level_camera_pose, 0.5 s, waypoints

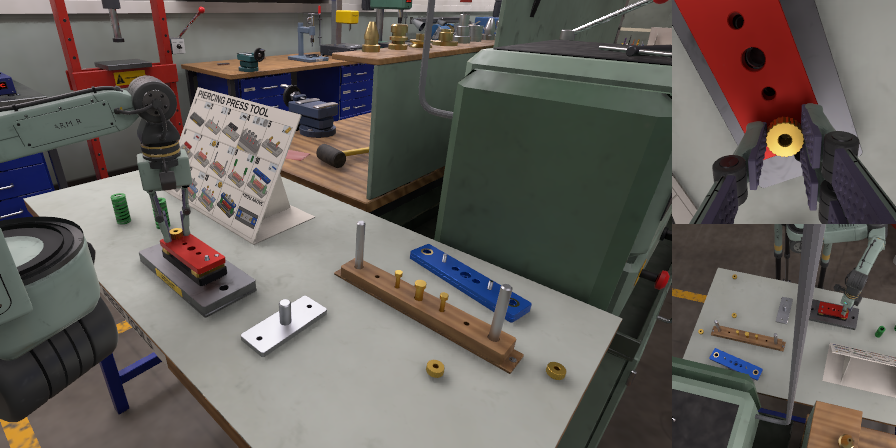R -305 398 719, 0 100 0, -91 0 -41, 23. Base. Camera 485, 1 47 88, 100 -2 0
R424600430500600500409500459023 B500500500

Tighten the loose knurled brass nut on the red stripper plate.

R424600430500600500423500563000
